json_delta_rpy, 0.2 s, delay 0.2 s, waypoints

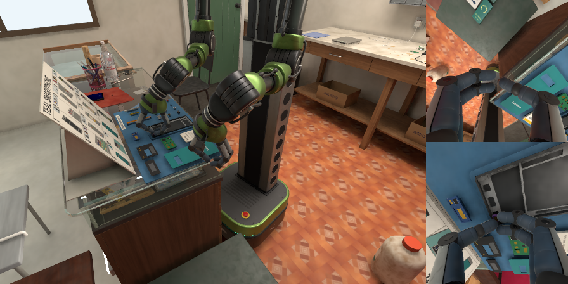R 534 -23 19, 17 0 -99, -89 43 -15, 0, tips 0 -8 129, 12 9 132, -12 6 130. L 526 276 58, 0 0 -100, 40 -92 0, 4, tips 0 11 129, 12 -10 131, -12 -10 131. Base. Camera 862 657 501, -54 -60 -59, -73 69 -3

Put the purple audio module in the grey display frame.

{"right": {"position": {"x": 0.1, "y": -2.8, "z": -2.0}, "rotation": {"roll": 5.3, "pitch": 2.2, "yaw": -2.7}, "thumb": {"thumb_x": 0.0, "thumb_y": 2.1, "thumb_z": -1.1}, "index": {"index_x": 0.0, "index_y": -4.5, "index_z": -2.4}, "middle": {"middle_x": 0.0, "middle_y": 0.3, "middle_z": 0.2}}, "left": {"position": {"x": 0.3, "y": -0.6, "z": -0.2}, "thumb": {"thumb_x": 0.0, "thumb_y": -0.2, "thumb_z": 0.2}, "index": {"index_x": 0.0, "index_y": -0.3, "index_z": 0.2}, "middle": {"middle_x": 0.0, "middle_y": -0.3, "middle_z": 0.2}}, "base": {"forward": -0.2, "left": 0.1, "turn_left": 0.0}}
